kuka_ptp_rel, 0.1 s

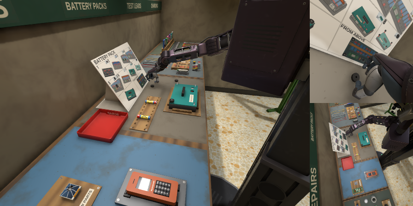R joints 58 32 -76 70 43 -47 42, 619 -149 837, -1 1 -100, 99 12 -1, 24, tips 13 14 90, 13 65 91, 5 36 62, -8 34 55, -18 33 50. Torso joints 715. Base. Camera -28 500 1266, 58 -60 -54, -73 -69 -1

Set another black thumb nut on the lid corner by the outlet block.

PTP_REL {A1 -0.05, A2 -0.17, A3 -0.05, A4 -0.33, A5 -0.15, A6 -0.01, A7 0.06}
GRIP(23.5)
